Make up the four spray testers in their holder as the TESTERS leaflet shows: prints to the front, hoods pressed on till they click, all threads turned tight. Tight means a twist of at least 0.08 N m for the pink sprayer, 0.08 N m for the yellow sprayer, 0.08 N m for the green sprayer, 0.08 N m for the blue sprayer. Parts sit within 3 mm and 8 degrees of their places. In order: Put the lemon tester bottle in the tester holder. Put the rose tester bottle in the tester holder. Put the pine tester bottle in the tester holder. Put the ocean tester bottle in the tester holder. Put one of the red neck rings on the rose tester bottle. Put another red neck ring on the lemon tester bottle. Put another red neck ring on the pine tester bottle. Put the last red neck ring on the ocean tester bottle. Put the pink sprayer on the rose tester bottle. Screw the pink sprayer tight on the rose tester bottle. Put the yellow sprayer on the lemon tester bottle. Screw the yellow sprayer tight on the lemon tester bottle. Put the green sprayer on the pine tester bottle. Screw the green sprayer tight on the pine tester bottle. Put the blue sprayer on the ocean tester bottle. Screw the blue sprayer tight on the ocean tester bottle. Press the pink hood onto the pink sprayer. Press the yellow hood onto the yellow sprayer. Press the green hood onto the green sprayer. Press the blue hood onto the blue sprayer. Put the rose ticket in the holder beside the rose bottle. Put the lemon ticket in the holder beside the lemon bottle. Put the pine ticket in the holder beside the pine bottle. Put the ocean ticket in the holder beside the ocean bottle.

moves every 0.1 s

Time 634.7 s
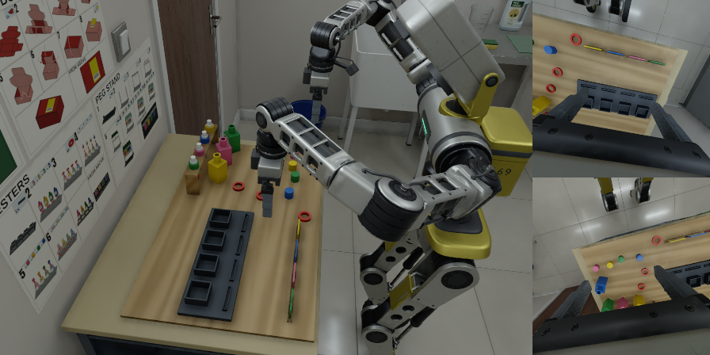C540 R538653514500600500485500401110e581598571 L505661430500600500485500401110e552618377

hold
B497500496
B491500485
B482500471
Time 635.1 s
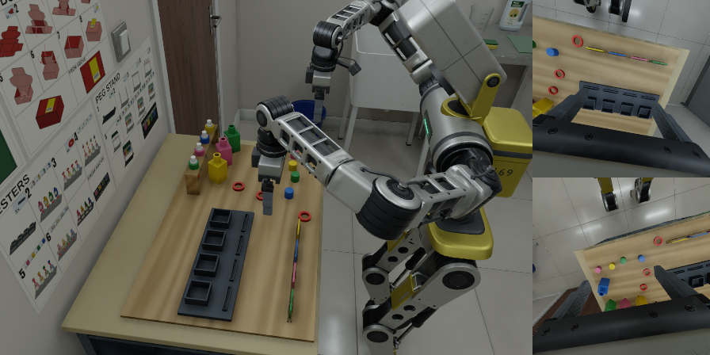C540 R541653516500600500482500402110e584598572 L506662434500600500482500402110e552618378

R502499501 L501499501 B473501457
L501499502 B465502445
B459503436
R501500501 B456503430
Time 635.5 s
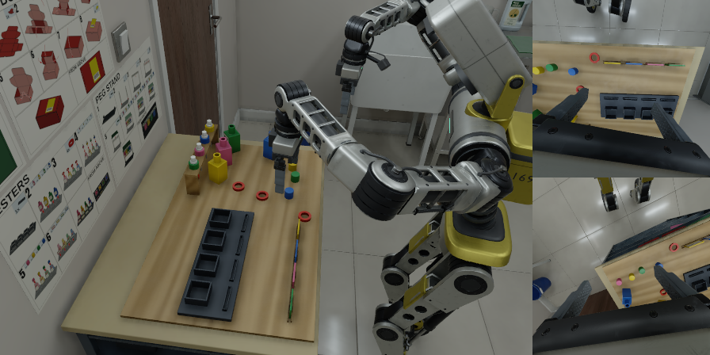C540 R566653527500600500466500406110e615598575 L516661452500600500466500406110e552618389

B455503428
B455503429
L500500500 B458503432
B462502439
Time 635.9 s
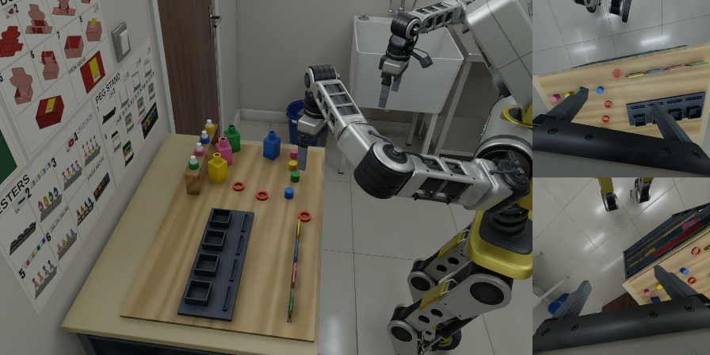C540 R598653535500600500446500416110e656598571 L534661472500600500446500416110e554618403

R499500499 B468501449
B476501461
L499500499 B485501474
L498501499 B494500489
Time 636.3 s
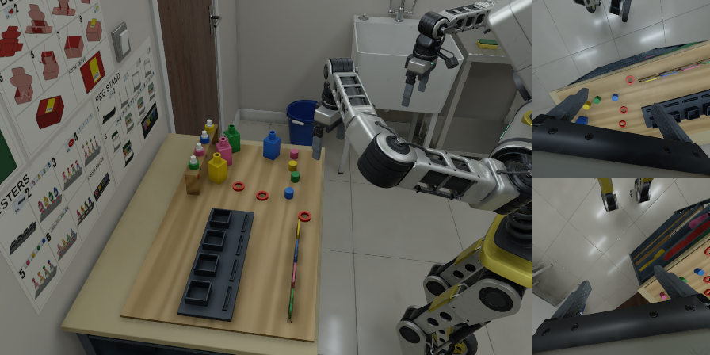C540 R614653536500600500438500422110e679598564 L544661480500600500438500422110e557618410

R497501500 L498501499 B505500495
B517500492
R498501501 B529500483
B540499476
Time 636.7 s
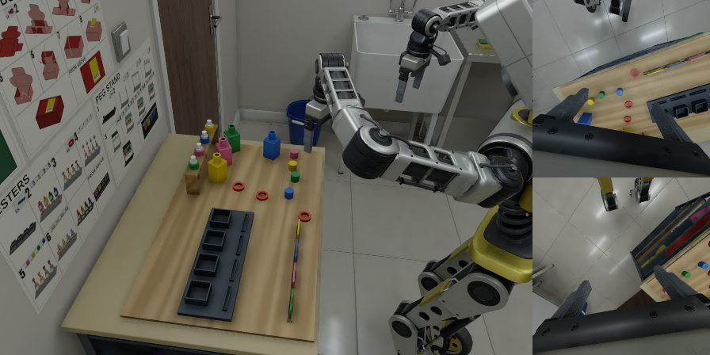C540 R609653543500600500435500424110e677598568 L537661490500600500435500424110e551618417

B549498470
R500500501 B556498466
B561498463
R500500501 B564498462
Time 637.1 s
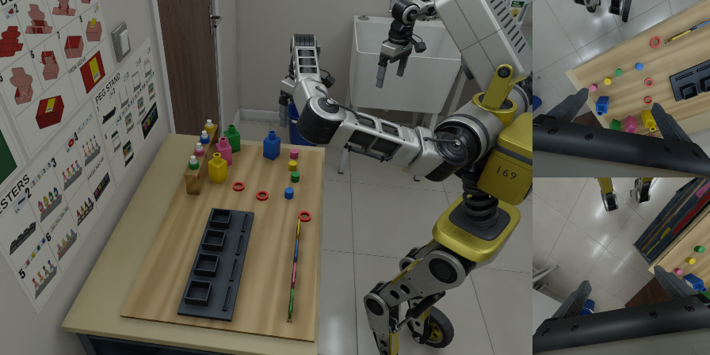C540 R600653566500600500427500431110e671598582 L523661521500600500427500431110e530618445

L500500501 B563498462
B560498463
B555498466
B548498470
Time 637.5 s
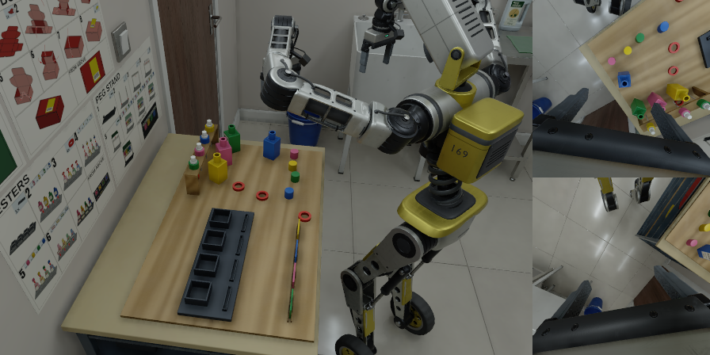C540 R593653591500600500420500440110e665598599 L512661554500600500420500439110e510618479

B539499476
B528499483
L500500498 B516500491
hold
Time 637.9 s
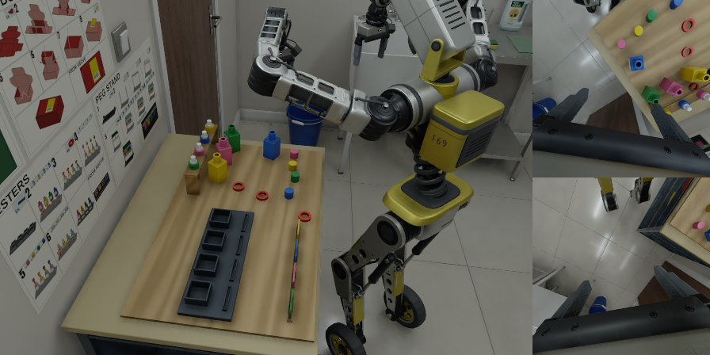C540 R591653601500600500418500443110e664598608 L508661568500600500418500443110e502618497

R500499498
L501499498
hold
R500501501
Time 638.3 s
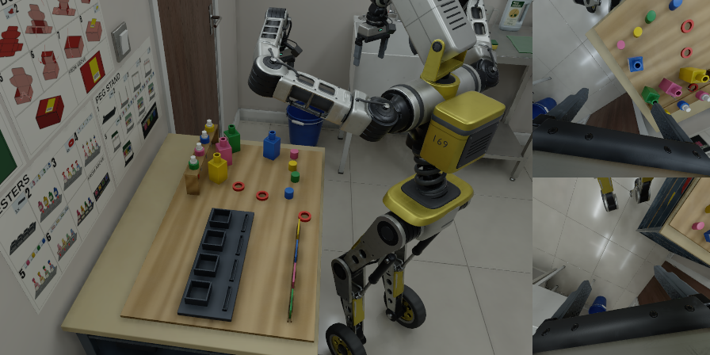C540 R592653600500600500418500443110e663598608 L508661567500600500418500443110e502618496

hold
hold
hold
L501500501
L504501501501500498500
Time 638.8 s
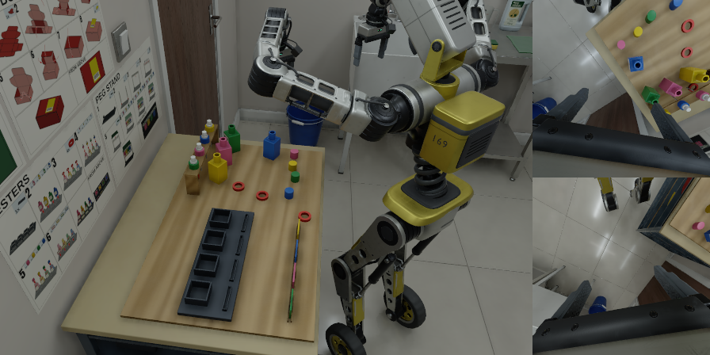C540 R592653600500600500418500443110e663598608 L509661567500600500418500443110e502618496

L508503503502500495500
L513504505503500493500
L518504507504499491500e499502499
L523504509505499488500e499502498
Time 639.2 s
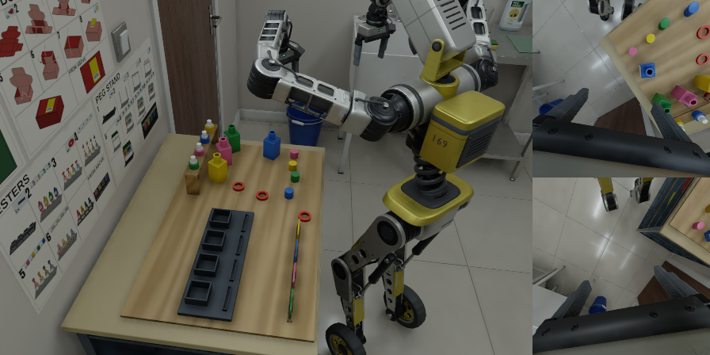C540 R592653600500600500418500443110e663598608 L515663570512599505419513443110e501619496

L528502511506498485500e499504498
L532500513508497482500e498506496
L535496515509496480500e498505495
L536490517510494477500e498505495
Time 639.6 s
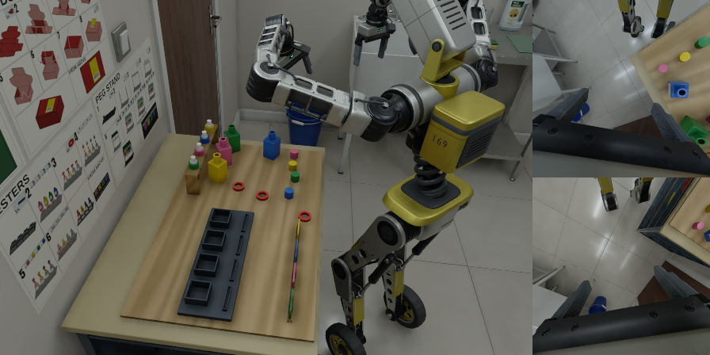C540 R592653600500600500418500443110e663598608 L530662575539590517430541442110e500621495

L535484520511491475500e498506495
L533477523511488474500e498505494
L529471525511486473500e498505493
L522465527512484472500e499502493
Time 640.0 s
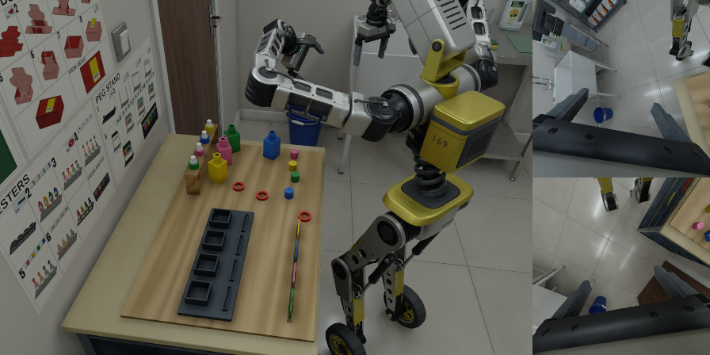C540 R592653600500600500418500443110e663598608 L544651585565565540464572441110e499623493

L514461527511482471500e499502492
L506457527509480469500e498505491
L496456527507477468500e498506491
L486457527505475467500e499504491
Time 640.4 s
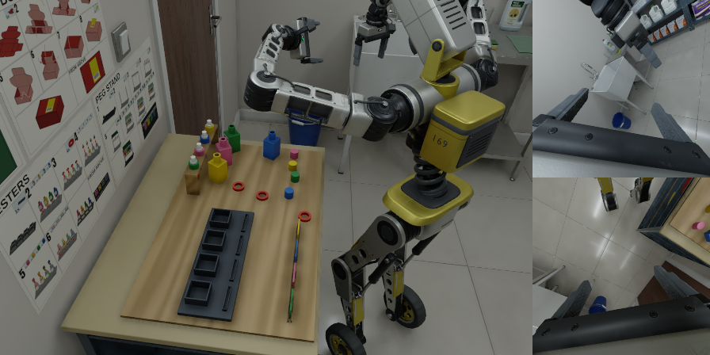C540 R592653600500600500418500443110e663598608 L545633597569526567521582447110e499624489

L475461525504474466500e499504491
L464468522502472465500e499504490
L454477518499471465500e499505490
L446487514496470466500e499505489
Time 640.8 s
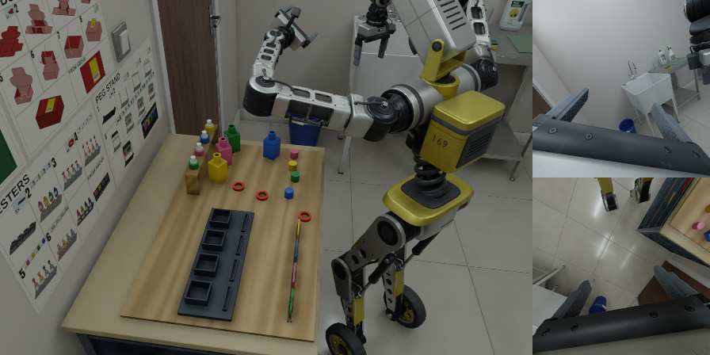C540 R592653600500600500418500443110e663598608 L529620607540497591577555468110e498626485

L441498508494469467500
L439508501492469469500
L440518494490469471500e501499490
L442527487488469472500e500504491
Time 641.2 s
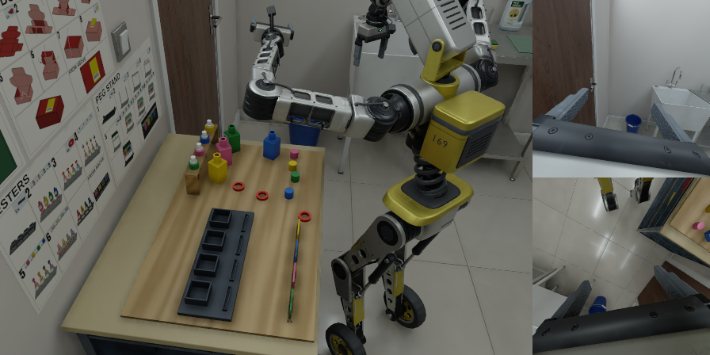C540 R592653600500600500418500443110e663598608 L503625607494504600599511506110e498626481

L446537480486470474500
L451540472485471475500
L458544465484471476500
L464545459482473478500
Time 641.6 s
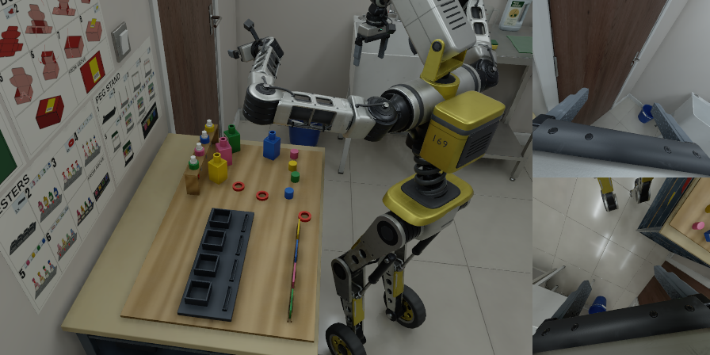C540 R592653600500600500418500443110e663598608 L482643594460536584586482548110e499627477

L471544455481475480500e501502492
L477543452481476480500e500505494
L483540449481477480500
L488534449481479480500
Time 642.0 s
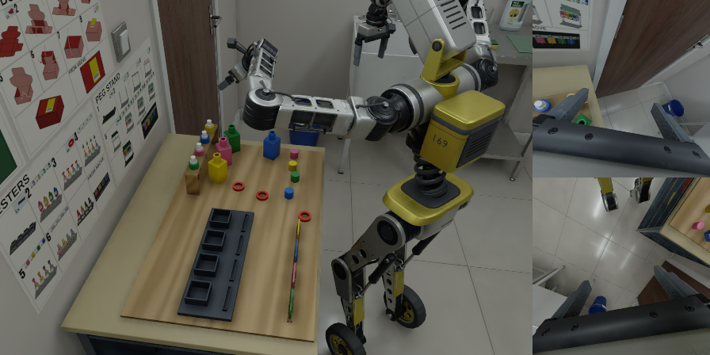C540 R592653600500600500418500443110e663597608 L472661573451570552557480580110e499628473

L493529450482482480500
L497523452483484479500
L501518455484486480500
L505513460486488481500
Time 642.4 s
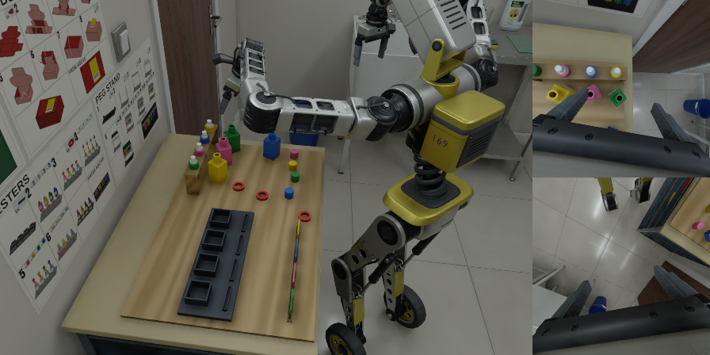C540 R592653600500600500418500443110e663597608 L471671553467592522532489594110e499628470

L507509465488491481500
L509506470490493483500
L510504475492494485500e500505498
L510501480494496487500
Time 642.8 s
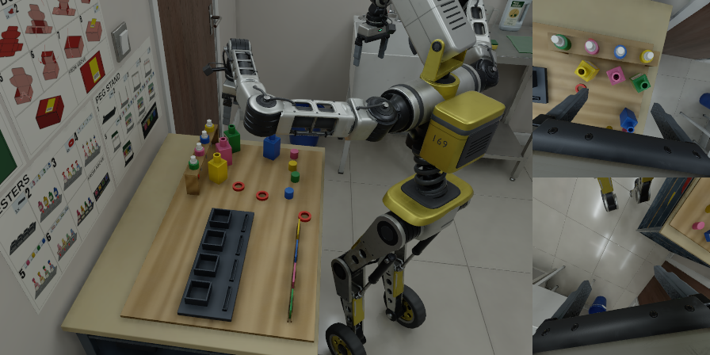C540 R592653600500600500418500443110e663598608 L475673540489599505520497598110e499630469

L508500484495497489500
L506499488496498492500
L504500492497499495500
L502500496
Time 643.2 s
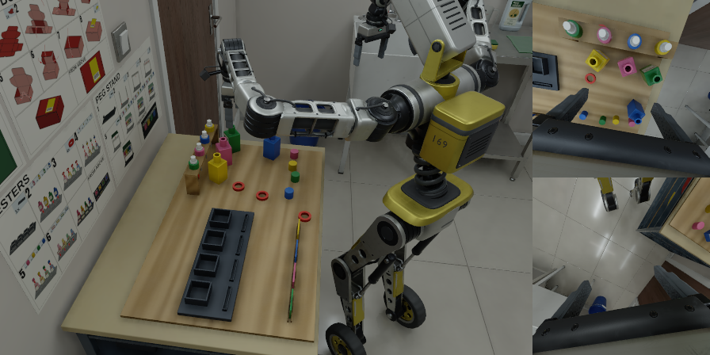C540 R592653600500600500418500443110e663598608 L477673535500600500518500598110e499630468

L501500499500500499500
hold
hold
L494505492500505500500
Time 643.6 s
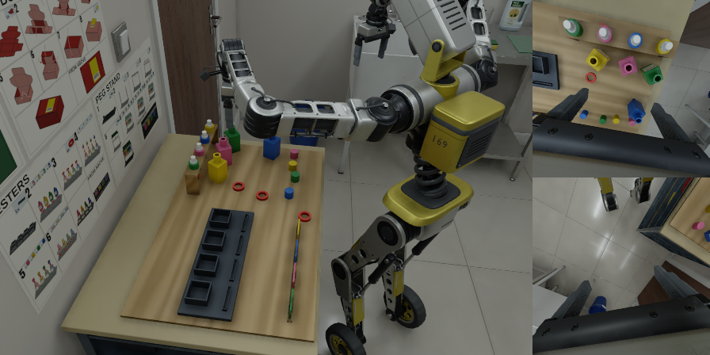C540 R592653600500600500418500443110e663598608 L477673535500600500519500598110e499630468

L487512483500511500473
L482521475500517500500
L479527471500521500468
L480530472500522500500
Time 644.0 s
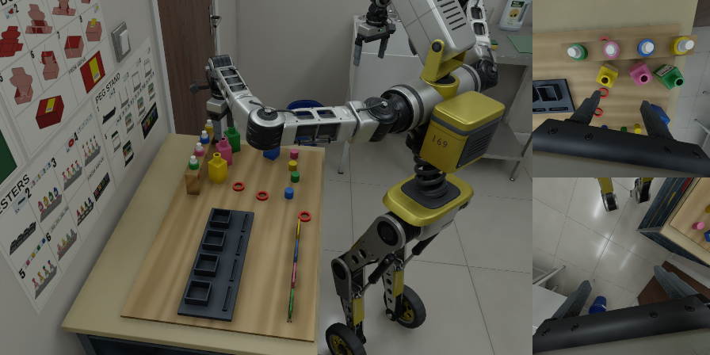C540 R592653600500600500418500443110e663598608 L469683524501600500544500590070e501634461

L482529476500521501500
L488524483500514501500
L493517489500507500500
L497510495
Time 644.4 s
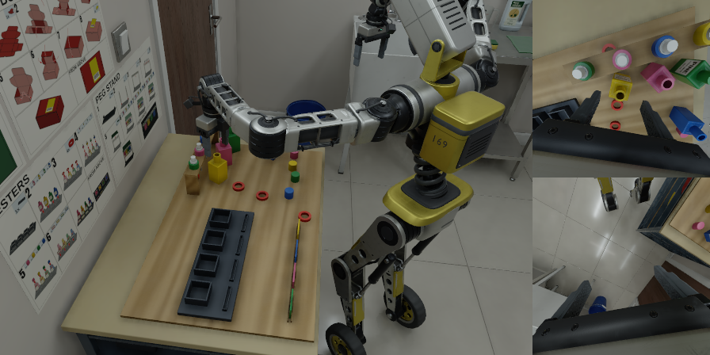C540 R592653600500600500418500443110e663598608 L464692518500600500560500580070e502637457

L499505499
L499502500
hold
L500500500
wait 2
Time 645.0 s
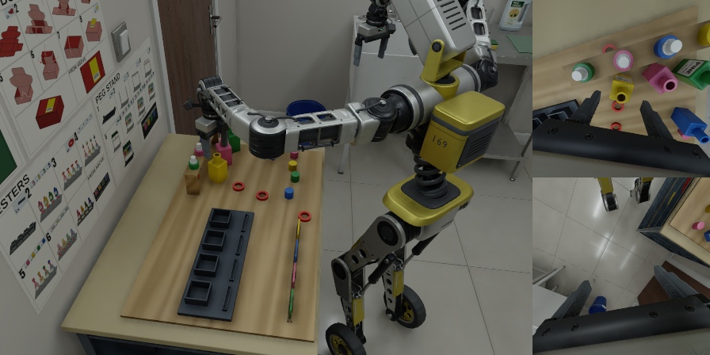C540 R592653600500600500418500443110e663598608 L463693518500600500560500580070e502638457

L501512500
L502524500500501501500
L501530499
L500530500500500500500
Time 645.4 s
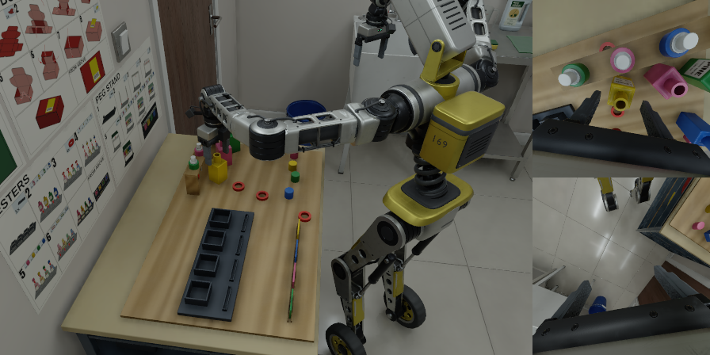C540 R592653600500600500418500443110e663598608 L464702517499600500560500580070e502639456

L500526500
L500519500
L500510500
hold
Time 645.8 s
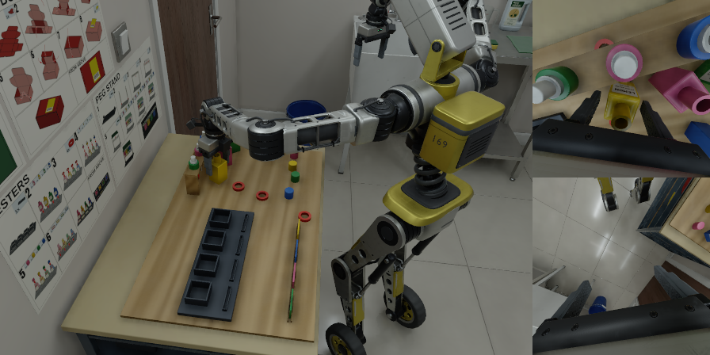C540 R592653600500600500418500443110e663598608 L464710517500600500560500580070e502641458

hold
L500500500500500500469
hold
hold
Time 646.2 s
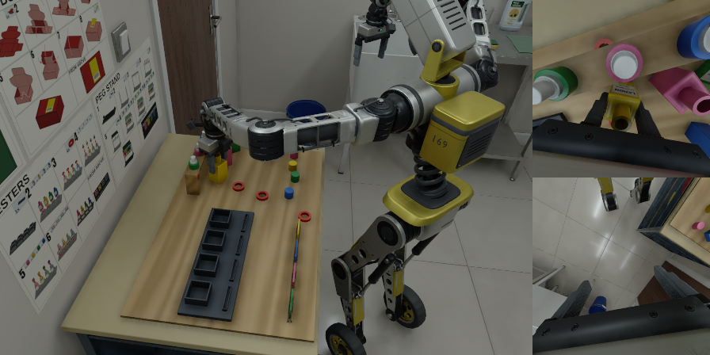C540 R592653600500600500418500443110e663598608 L464710517500600500560500580044e502641458

hold
L500500500500500500491
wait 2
L500487494500494500500
L501476487500485500500
L501476477500471500500
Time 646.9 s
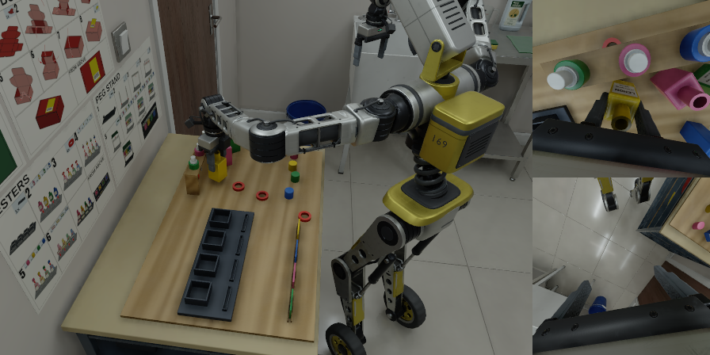C540 R591653600500600500418500443110e663598608 L464705515500600500551500586044e503640455

L501481468500459500500
L502486463500453500500
L502489462500452500500
L502492462500452500500
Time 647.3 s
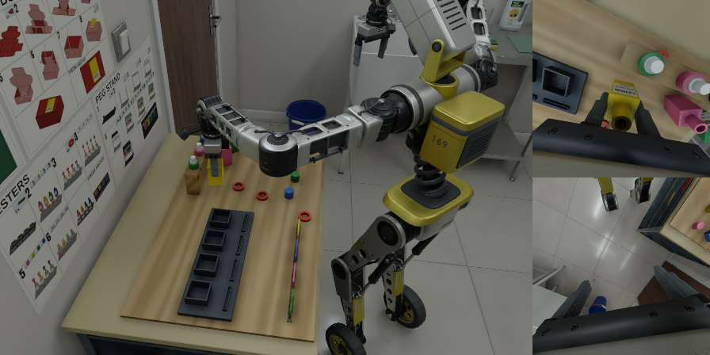C540 R592653600500600500418500443110e663598608 L464699500500600500487500599043e509641443

L502494462500452500500e518506478
L502494462500451500500e519508479
L502495462500451500500e518507481
L502496462500452500500e518508483
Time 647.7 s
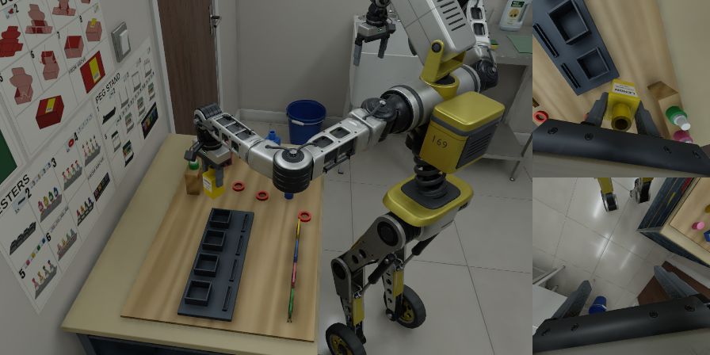C540 R591653600500600500418500443110e663598608 L464696483500600500424500565043e517644433

L502497462500452500500
L502497462500452500500
L501497460500451500500
L502497461500451500500
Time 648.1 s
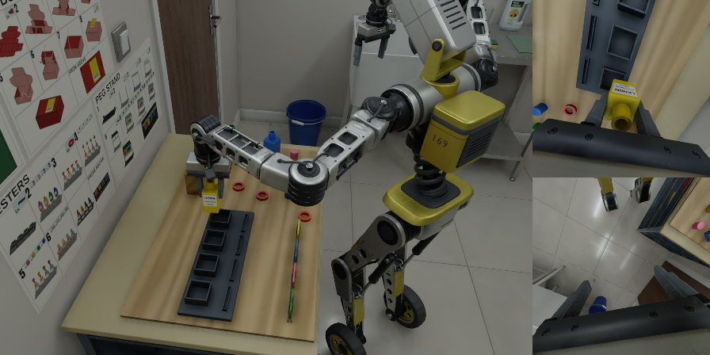C540 R592653600500600500418500443110e663597608 L464695466499600500400499497043e525646426

L502498462500452499500e515506490
L502499462500452500500e512506492
L501500462500452500500e514506492
L502500461500452500500e512503493
